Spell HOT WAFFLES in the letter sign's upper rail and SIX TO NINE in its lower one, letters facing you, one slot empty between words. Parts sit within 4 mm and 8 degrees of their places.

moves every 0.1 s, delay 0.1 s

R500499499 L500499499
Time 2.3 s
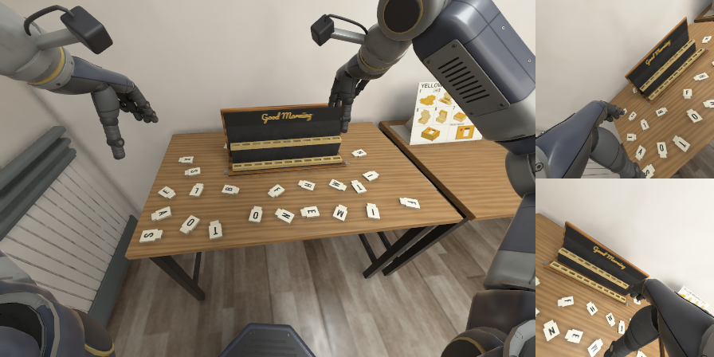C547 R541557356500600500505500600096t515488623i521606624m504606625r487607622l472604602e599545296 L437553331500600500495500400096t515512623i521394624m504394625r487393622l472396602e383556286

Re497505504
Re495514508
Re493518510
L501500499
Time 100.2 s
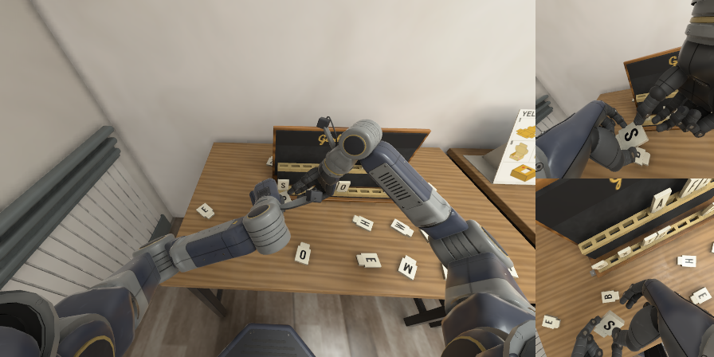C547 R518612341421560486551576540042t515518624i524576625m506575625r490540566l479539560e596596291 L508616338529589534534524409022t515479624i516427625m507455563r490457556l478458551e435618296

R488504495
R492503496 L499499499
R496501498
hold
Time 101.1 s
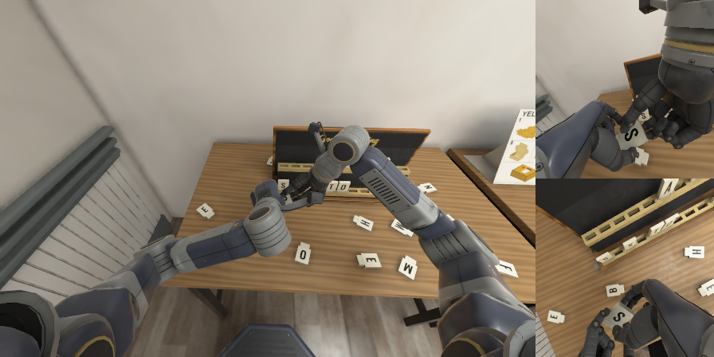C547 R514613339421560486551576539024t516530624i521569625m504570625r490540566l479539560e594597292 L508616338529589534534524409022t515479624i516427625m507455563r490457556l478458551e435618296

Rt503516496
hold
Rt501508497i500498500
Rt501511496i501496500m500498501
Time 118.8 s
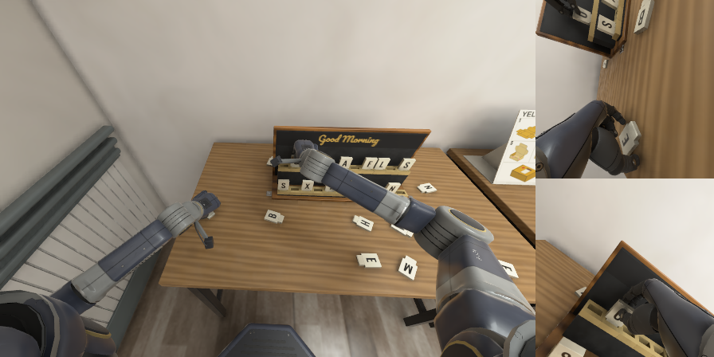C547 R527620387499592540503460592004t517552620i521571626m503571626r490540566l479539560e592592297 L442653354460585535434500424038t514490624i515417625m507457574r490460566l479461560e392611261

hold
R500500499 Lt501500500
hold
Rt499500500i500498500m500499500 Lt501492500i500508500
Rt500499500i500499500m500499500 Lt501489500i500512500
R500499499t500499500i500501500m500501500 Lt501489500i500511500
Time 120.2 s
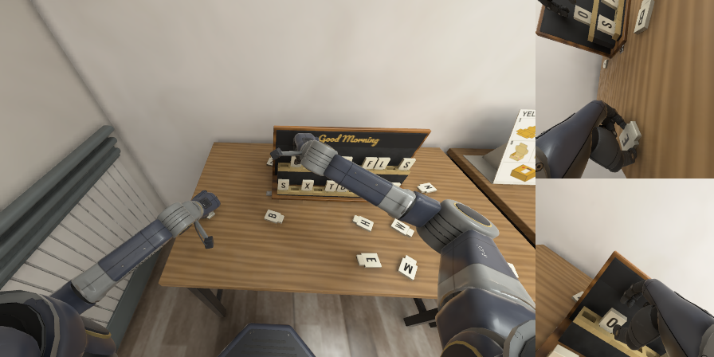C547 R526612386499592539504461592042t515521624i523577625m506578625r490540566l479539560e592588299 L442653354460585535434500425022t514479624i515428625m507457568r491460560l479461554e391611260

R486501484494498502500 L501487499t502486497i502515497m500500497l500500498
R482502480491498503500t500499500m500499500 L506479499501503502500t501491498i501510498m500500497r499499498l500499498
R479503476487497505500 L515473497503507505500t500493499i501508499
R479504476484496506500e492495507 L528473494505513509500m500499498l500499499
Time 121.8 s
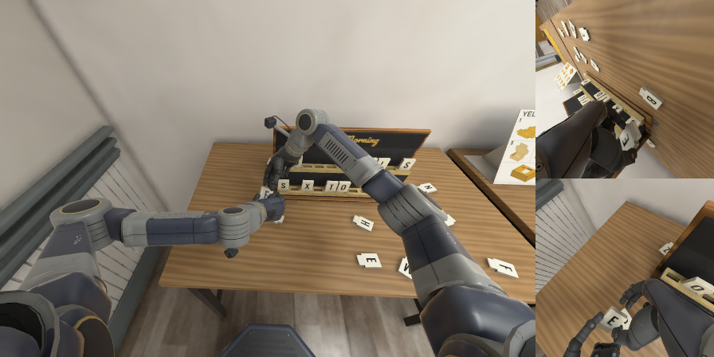C547 R501620355466572439477556579042t515518624i524575625m506576625r490540566l479539560e575588307 L498626347485539591409459503023t515480624i516428625m507455563r490457556l478458551e406590303

R498506490 L500499499m499500500
R499503494 Lm500500501
R499501497 Lr500500501l501501500
hold
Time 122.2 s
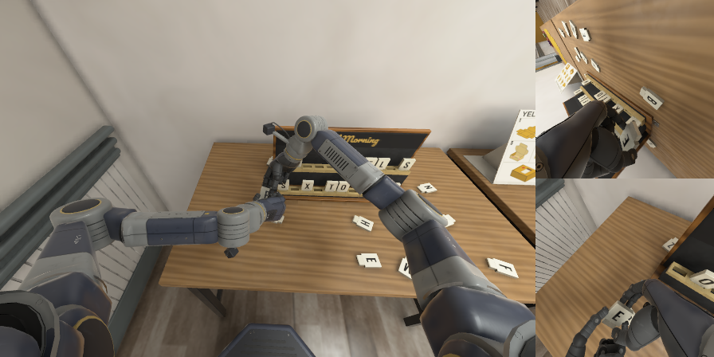C547 R500622353466572439477557579042t515518624i524575625m506576625r490540566l479539560e575590306 L498626347485539591409459503024t514481624i515428626m507455563r490457556l478458551e406590303

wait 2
Rt501515500i497492500m498493500
Rt502524498
Rt503525497
Rt503519496
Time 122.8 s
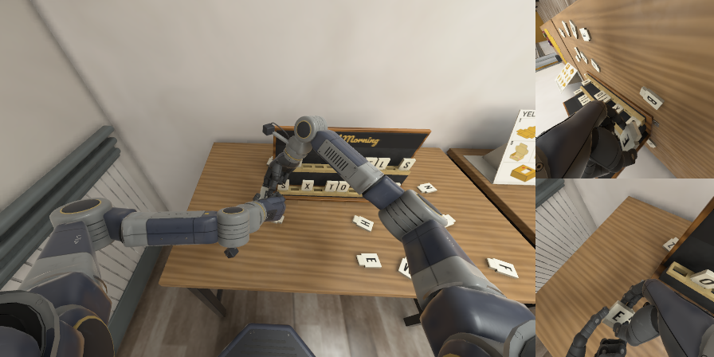C547 R500622353466572439477557579018t517536624i521569625m504569625r490540566l479539560e575590306 L498626347485539591409459503024t514481624i515428626m507455563r490457557l479459551e406590303

hold
Rt501507497i500498500
Rt501510496i500497500
Rt501513494i500495499m499498499
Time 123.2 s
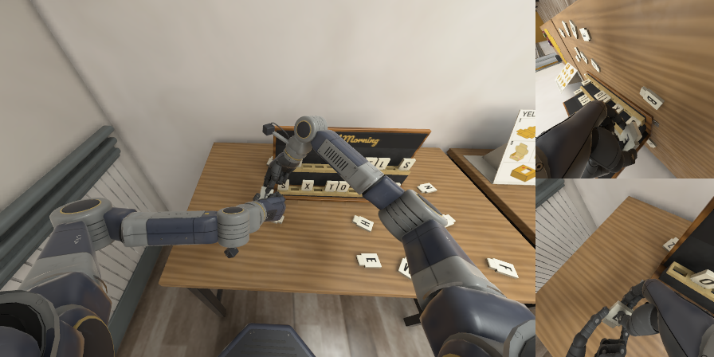C547 R500622353466571439477557579007t519547621i521569626m504570626r490540566l479539560e575590306 L498626347485539591409459503024t514481624i515428626m507455563r490457557l479459551e406590303

Rt500514493i500493498m499497499
Rt500515492i500491498m500495499
Rt500515491i500490497m500494498
Rt500516491i500489497m501492498
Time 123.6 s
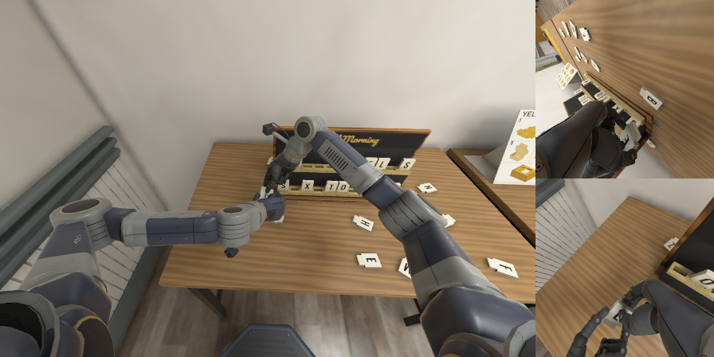C547 R500622352466571439477557579005t518550620i521569626m503570626r490540566l479539560e575590306 L498626347485539591409459503024t514481624i515428626m507455563r490457557l479459551e406590303

Lt501494499i501506499
L500499498t500498500i500502500
R501498499 L500498498t500501500i500499500
R501497499 Lt500502500i500498500
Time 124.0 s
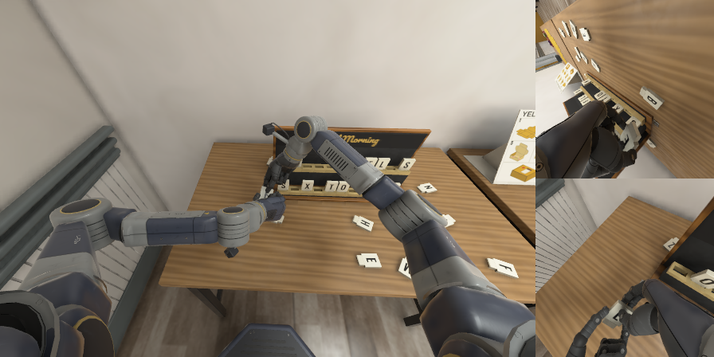C547 R500622352466571439477557579004t518550620i522569626m504570626r490540566l479539560e575590306 L498626347485539591409459503025t513482624i515427626m507455563r490457557l479459551e406590303

R500497500 L500497499t500503500i500497500
R501496502 L501495497t500504500i500496500
R502494505 L503493495t501507500i500491500m500501505r500500503l500500503
R503493508 L504490492m500500506r500501504l500501503
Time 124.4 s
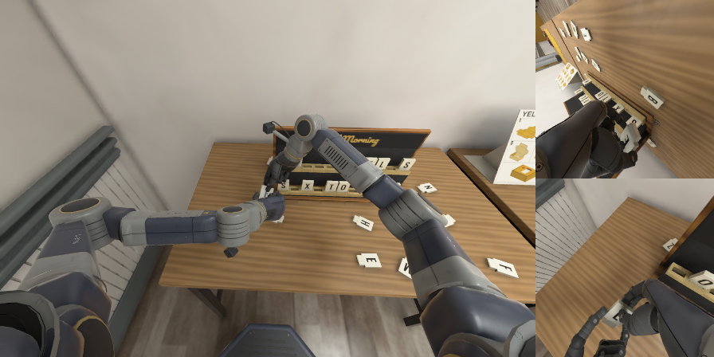C547 R501620354466571439477557579004t518550620i522569626m504570626r490540566l479539560e575589307 L498624346485539591409459503031t513485624i515423626m507455564r490457557l479459551e407589304

R505493510 L504488491m500500506l500502506
R511493508502501500500 L502489491499498499500t501501500m500501505r500503504
R517493506505501499500 L498491492498496497500m500501504r500502504l500500503
R527493505508501497500e520496494 L493494493496493494500m500501503l501500502
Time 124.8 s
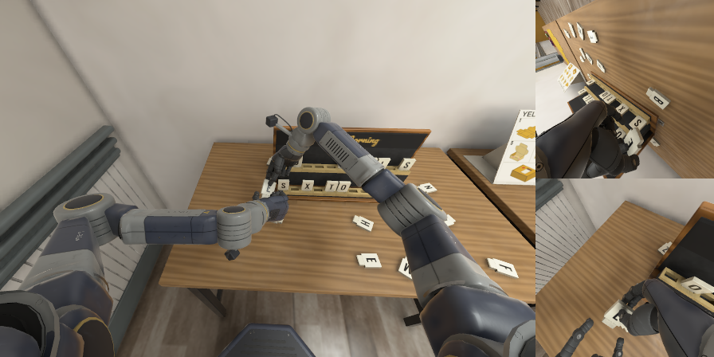C547 R504618358466573441478555580004t518550620i522569626m504570626r490540566l479539560e576587307 L499620343484541590408460502038t515490624i515417626m507456572r490460562l478461557e408589305

R537492504510502496500e528496490 L488496494495489492500r500500502
R549490504512503495500e534499484 L484496493493486490500r500500502
R558489506515503494500e537500479 L480495492491483488500l500500501
R566488507517503494500e540500473 L476495491489480485500r500499501
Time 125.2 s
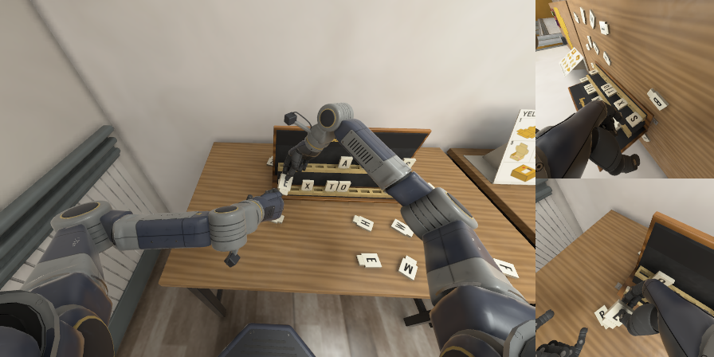C547 R523614361469584455485542589004t518550620i522569626m504570626r490540566l479539560e591586300 L493618340475552582404473488038t515490624i515417626m507457574r490460565l479461559e405594300

R572487507519503493500e539502468 L472494491488478483500
R575486508519503492500e536503465 L470494491488477483500
R575486508519504492500e531505464 L470494490488477483500
R574487508520504493500e526507463 L469494490487477483500
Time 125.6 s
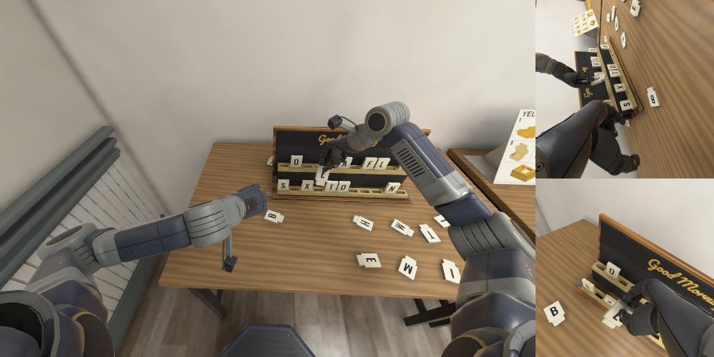C547 R556609366478596483493516598004t518550620i522569626m504570626r490540566l479539560e607587284 L480617336467573560409493459038t515490624i515417626m507457574r490460566l479461560e400603289

R573488508520503493500e521509463 L468494491487477483500
R573488508519504492500e515510466 L468494491487476483500
R571488507519504492500e510512469 L468495491487476483500
R564490507517503493500e506512474 L469495491488478483500
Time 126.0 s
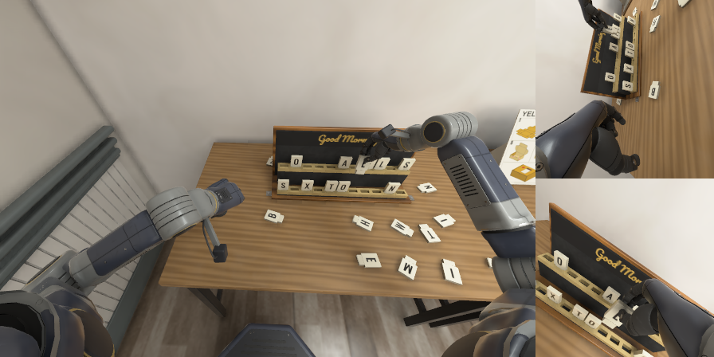C547 R589604371490598514499486599004t518550620i522569626m504570626r490540566l479539560e615592268 L466615331473591532429504430038t515490624i515417626m507457574r490460566l479461560e397610277

R556491507515503494500e503510481 L470496491488479484500
R545494507513503495500e501507488 L472496492489481486500
R535497509510502496500 L476497494491483488500
R523501512506501498500 L481498495493487491500
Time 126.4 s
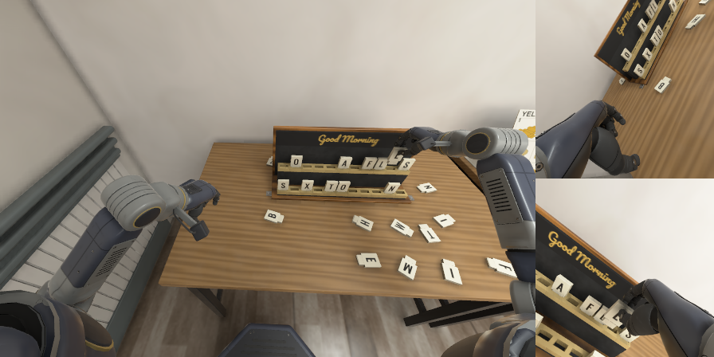C547 R613601375499594535500465594004t518550620i522569626m504570626r490540566l479539560e615595263 L454613327490599509455504411038t515490624i515417626m507457574r490460566l479461560e397614267

R513504514504501499500 L485499495494490493500
R506503511 L489499496496493495500
R501502507 L493499498498496497500
hold
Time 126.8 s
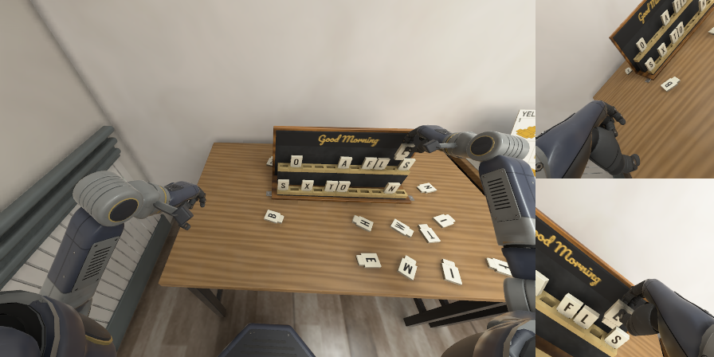C547 R619602381500592539501461592004t518550620i522569626m504570626r490540566l479539560e614595265 L449613325500600501468500405038t515490624i515417626m507457574r490460566l479461560e397616264

R499500500
hold
hold
hold
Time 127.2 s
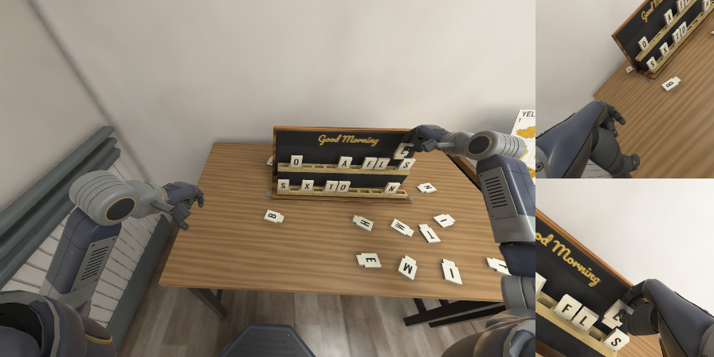C547 R619603382501592539501461592004t518550620i522569626m504570626r490540566l479539560e614595266 L448613325500600500469500405038t515490624i515417626m507457574r490460566l479461560e397616264

hold
L499500499
R498499498 L498500499
hold
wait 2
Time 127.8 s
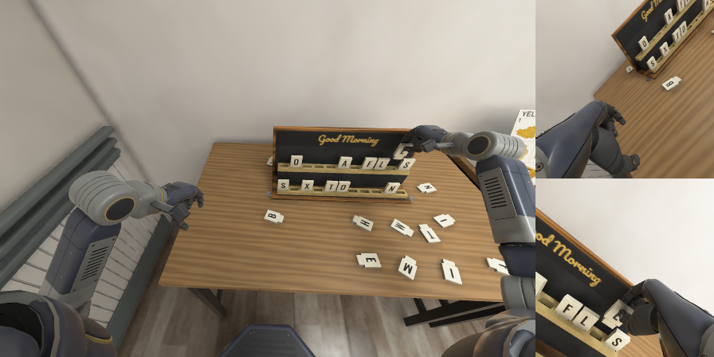C547 R619603381501592539501461592004t518550620i522569626m504570626r490540566l479539560e614596266 L448613325500600500469500405038t515490624i515417626m507457574r490460566l479461560e397616264

R500503501500501499500
R500508502500502498500
R500515502499502498500
R500520501
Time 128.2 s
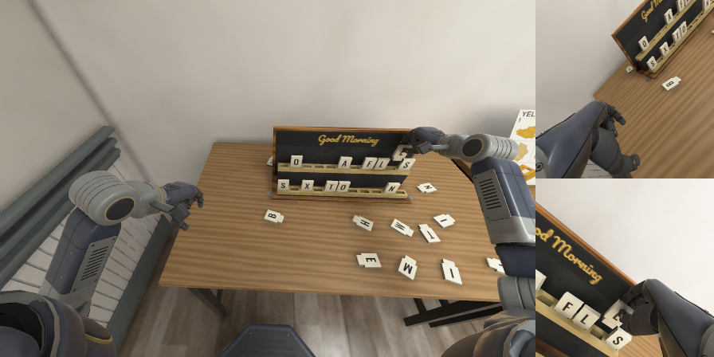C547 R619607382503592539502461592004t518550620i522569626m504570626r490540566l479539560e613597266 L448613325500600500469500405038t515490624i515417626m507457574r490460566l479461560e397616264

R500522500
R500520500e497507498
R499517499
R500514499
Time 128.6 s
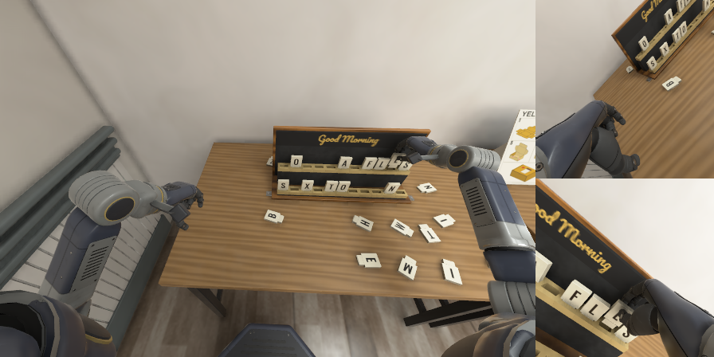C547 R619616383503592538502462592004t518550620i522569626m504570626r490540566l479539560e611601265 L448613325500600500469500405038t515490624i515417626m507457574r490460566l479461560e397616264

R499512499
R499510499
R499505499
hold
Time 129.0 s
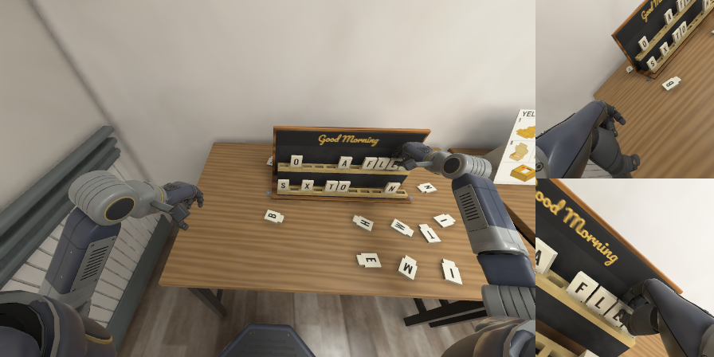C547 R619620383504592538502461592004t518550620i522569626m504570626r490540566l479539560e610603264 L448613325500600500469500405038t515490624i515417626m507457574r490460566l479461560e397616264

hold
Rt499500500i500499500m500499500
R500499499t500499500i500499500m500499500 L500499500
R500498499t500499500i500501500m500501500 L500498500
R500497499t500498500i500502500m500503500 L500498501
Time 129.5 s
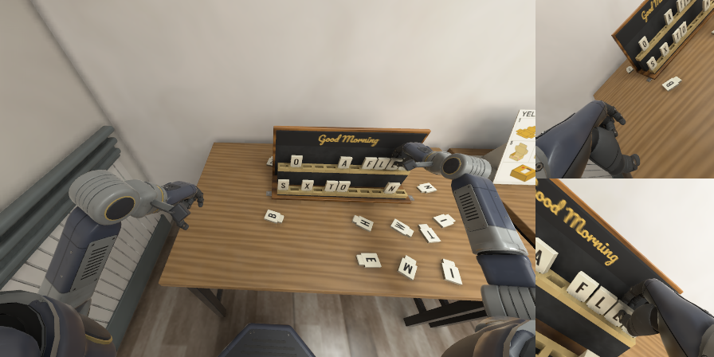C547 R619620383503592538502462592007t518548621i522571626m504571626r490540566l479539560e610603264 L448613325500600500469500405038t515490624i515417626m507457574r490460566l479461560e397616265

R499491499t500497500i500504500m500504500 L500497502
R499484499t499485502i500507500m500507500 L500496503
R499482499t498476503i501508499m501507499 L499496504
R498482498t498478503i501503499m502503499 L499496504
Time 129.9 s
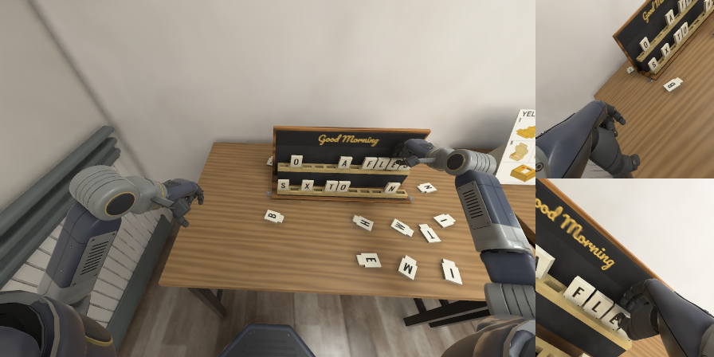C547 R619615383504592538502462592029t517534623i522578626m504578626r490540566l479539560e611601265 L448611327500600500469500405038t515490624i515417626m507457574r490460566l479461560e396614267

R492487492498500500500t499486502i501498500m502498500 L500495504
R484492484497499500500t499493501i501496500e504498493 L501495505
R473495475495497500500e504501487 L500495505
R463495466493495499500t500498500e503503486 L499495505
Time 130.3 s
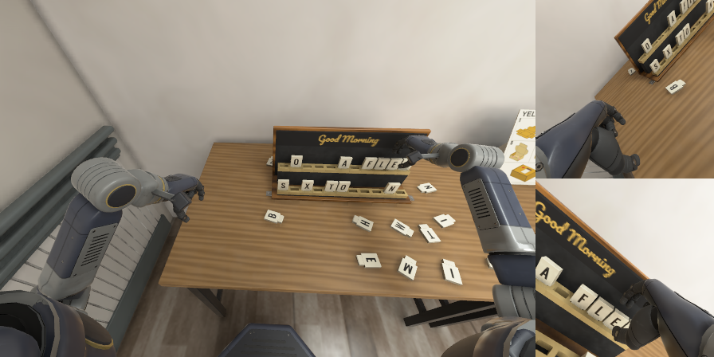C547 R612611376503594534500466594041t515520625i523575625m506576626r490540566l479539560e613600261 L448609329500600500469500405038t515490624i515417626m507457574r490460566l479461560e395612270

R453494458491494500500e503503485 L500495504
R446494453489494500500t500499500e504500487 L500495504
R444493450489494500500m500499499e504498491 L500495505
R444493450489493500500e503496497 L500496505
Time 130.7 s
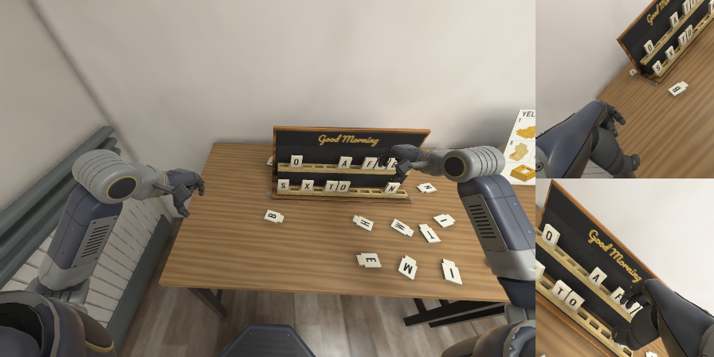C547 R589608356501598521492479597042t515519625i523575625m506576626r490540566l479539560e614601255 L449607332500600500469500405038t515490624i515417626m507457574r490460566l479461560e395610274

R445494451488493500500e504493503 L500496504
R446494452489494500500e503491509 L500496503
R453495458490494500500e502491512 L500497502
R463496466492495500500e501491514 L500498502
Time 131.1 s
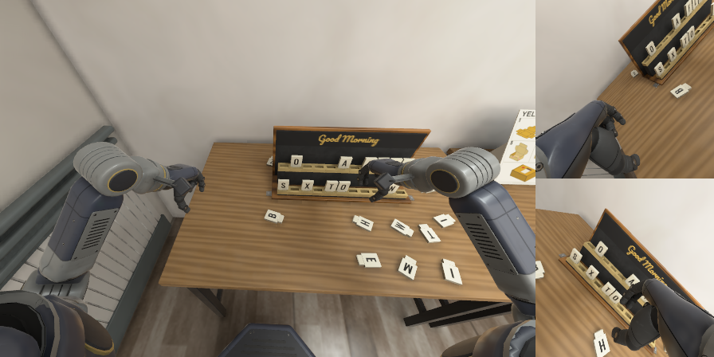C547 R567606336501600506483494598041t515519625i523575625m506575625r490540566l479539560e615598258 L449606334500600500469500405038t515490624i515417626m507457574r490460566l479461560e395608276

R474497477494497501500e500493512
R485498486496498501500 L500499500
R493499493
hold
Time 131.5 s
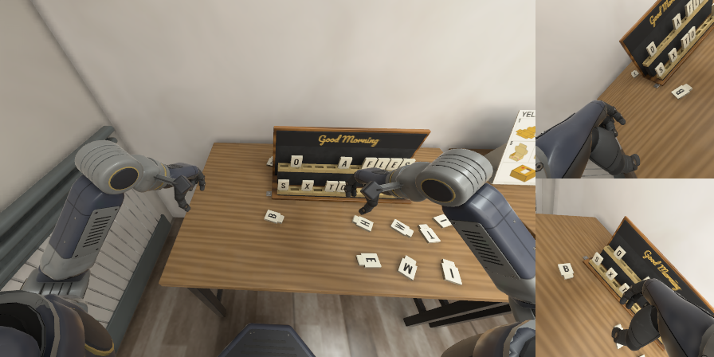C547 R559606329500600500480500598041t515519625i523575625m506575625r490540566l479539560e615596261 L449606334500600500469500405038t515490624i515417626m507457574r490460566l479461560e395608276

hold
hold
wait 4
B500498500
B500492500
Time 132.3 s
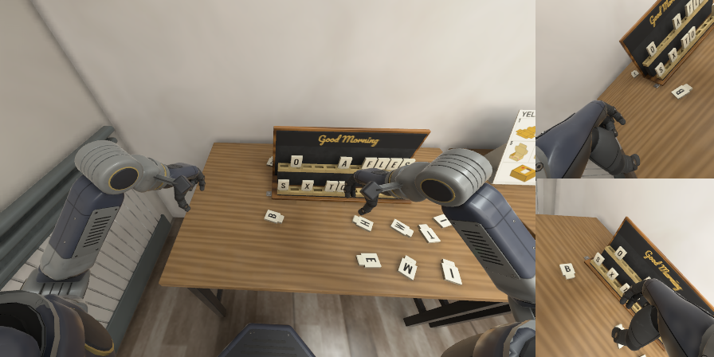C547 R559606329500600500479500598041t515519625i523575625m506575625r490540566l479539560e616596261 L449606334500600500469500405038t515490624i515417626m507457574r490460566l479461560e395608276

R501500499 B500482500
B500473500
B500464500
B500456500
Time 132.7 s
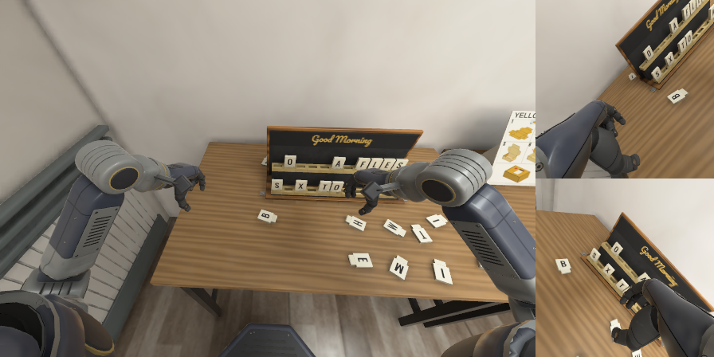C547 R559606329500600500479500598041t515519625i523575625m506575625r490540566l479539560e616597260 L449606334500600500469500405038t515490624i515417626m507457574r490460566l479461560e396608276

B499450500
B499445500
B500440500
B500437500
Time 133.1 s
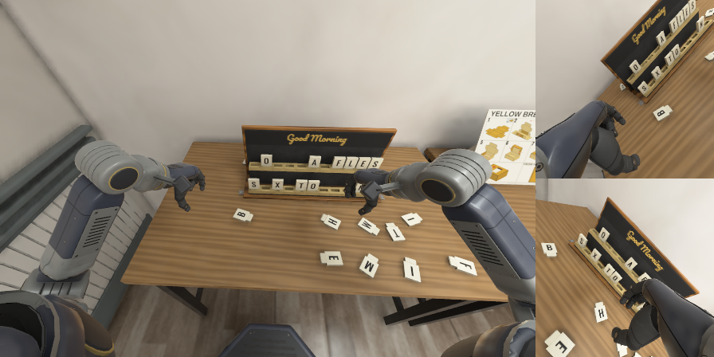C547 R559606329500600500480500598041t515519625i523575625m506575625r490540566l479539560e616597261 L449606334500600500469500405038t515490624i515417626m507457574r490460566l479461560e395608276

B499435500
L501499499 B499435500
B500435500
B500437499
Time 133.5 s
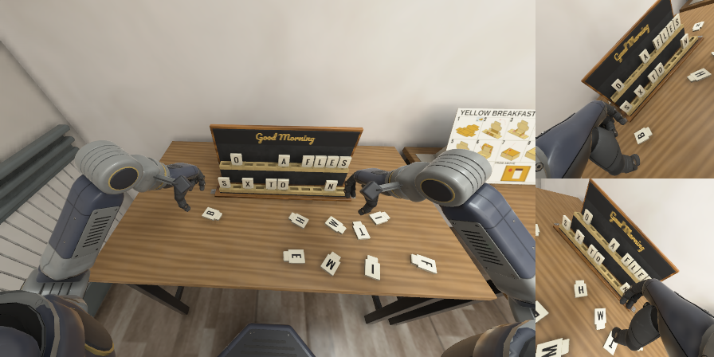C547 R559606329500600500479500598041t515519625i523575625m506575625r490540566l479539560e615596261 L449606334500600500469500405038t515490624i515417626m507457574r490460566l479461560e394608276

B499441500
B499446500
B500452500
B500458500
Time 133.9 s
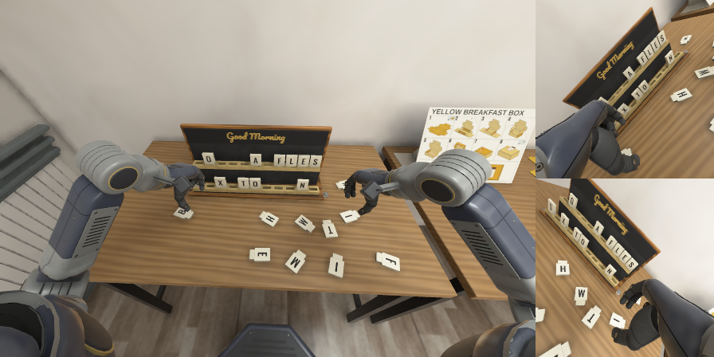C547 R558606329500600500479500598041t515519625i523575625m506575625r490540566l479539560e614597261 L449606334500600500469500405038t515490624i515417626m507457574r490460566l479461560e394608276

B500466500
B500475500
B500484500
B499492500
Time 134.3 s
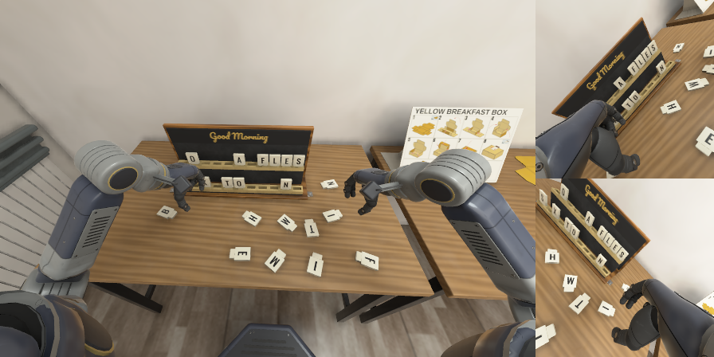C547 R558606329499600500479500598041t515519625i523575625m506575625r490540566l479539560e614596261 L448606334500600500469500405038t515490624i515417626m507457574r490460566l479461560e393608276

hold
hold
hold
hold
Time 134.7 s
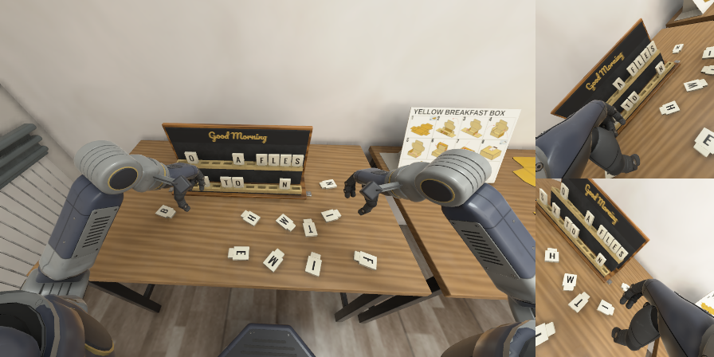C547 R559606329500600500479500598041t515519625i523575625m506575625r490540566l479539560e616596261 L449606334500600500469500405038t515490624i515417626m507457574r490460566l479461560e395608276

hold
hold
hold
hold
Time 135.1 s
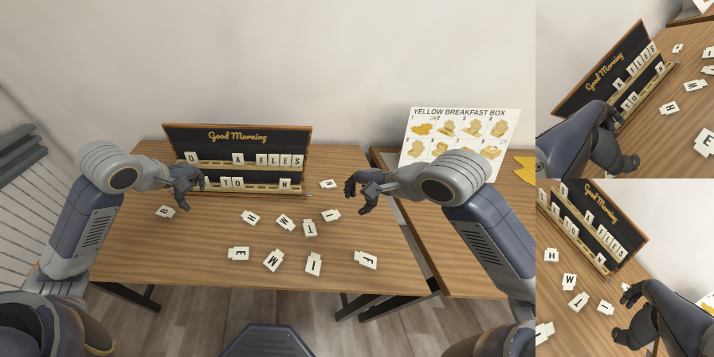C547 R559606329500600500479500598041t515519625i523575625m506575625r490540566l479539560e615597261 L449606334500600500469500405038t515490624i515417626m507457574r490460566l479461560e395608276

Rt500499500i500501501
Rt500494501i499507502m500493497
Rt499484501i496518501m499476482
Rt500476499i495523499m499473466
Rt500476498i494521497m500481460
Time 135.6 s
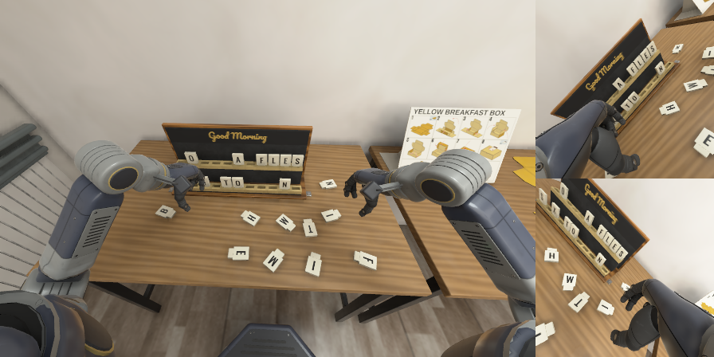C547 R559606329500600500479500598050t515507626i521589627m505556612r490540566l479539560e615597261 L449606334500600500469500405038t515490624i515417626m507457574r490460566l479461560e395608276

Ri495512497m501494474
Rm501497489
Rm501499493
Rm500499495
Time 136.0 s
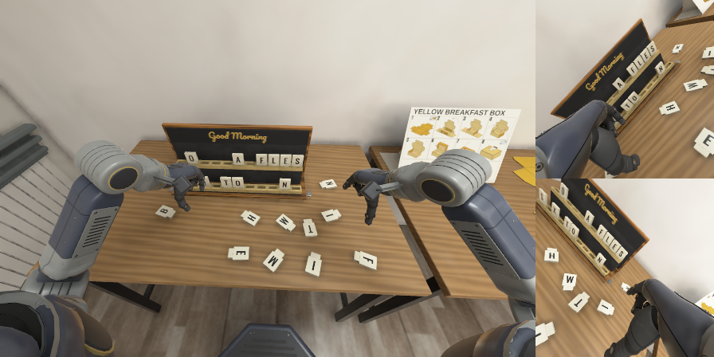C547 R559606329500600500479500598071t515488623i515606624m506544578r490540566l479539560e615597261 L449606334500600500469500405038t515490624i515417626m507457574r490460566l479461560e395608276

hold
Lt500503500i501495500m499500507
Lt500511501i504487501m498496525
Lt500518499i506482499m498471544
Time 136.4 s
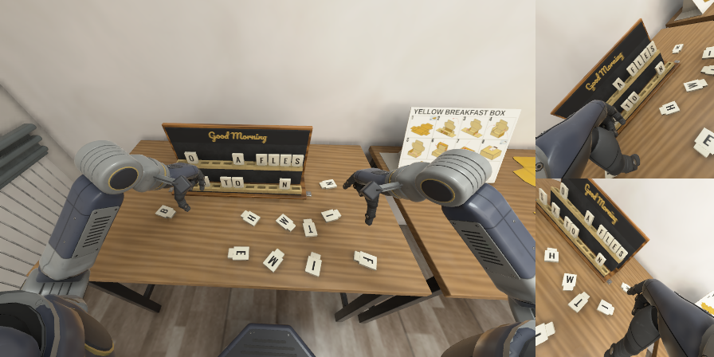C547 R559606329500600500479500598072t515488623i515606624m506543574r490540566l479539560e615597261 L449606334500600500469500405041t515492625i515413626m506457579r490460566l479461560e395608276

Lt500518498i506486498m501448540
Li504492498m501449522
Lm501466505
Lm501484501
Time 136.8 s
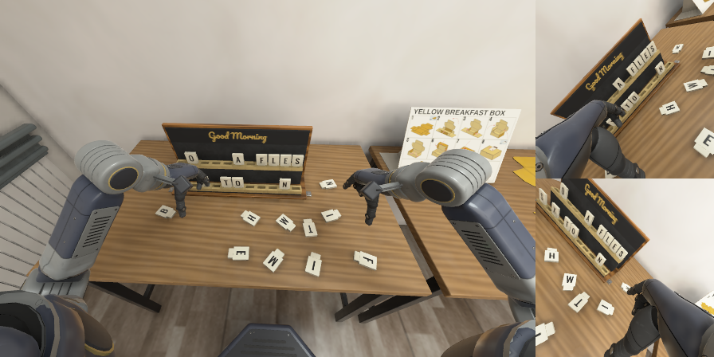C547 R559606329500600500479500598072t515488623i515606624m506543574r490540566l479539560e615597261 L449606334500600500469500405096t515512623i523395624m506404625r490460566l479461560e395608276

Lm500493500
hold
hold
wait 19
R499500499500504501500t500511502i500495502 Lt500490501i500509501m500505500
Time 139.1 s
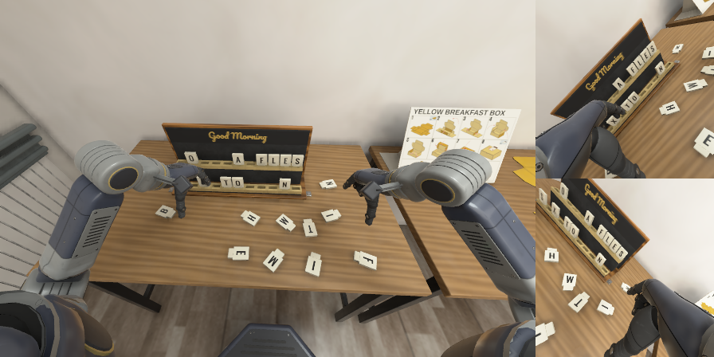C547 R559606329500600500479500598072t515488623i515606624m506543574r490540566l479539560e615597261 L449606334500600500469500405096t515512623i523394624m506394625r490460566l479461560e395608276

R497501500501508502500t500518502i500489502 Lt500483501i500516501m500512500
R492503501501515504500i500489501 Lt500485501i500514501m500512500
R488505502501522505500t500511500i500488500 Lt500487500i500512500m500512500
R481510504502527506500t500504500i500490500 Lt500486500i500512500m500512500
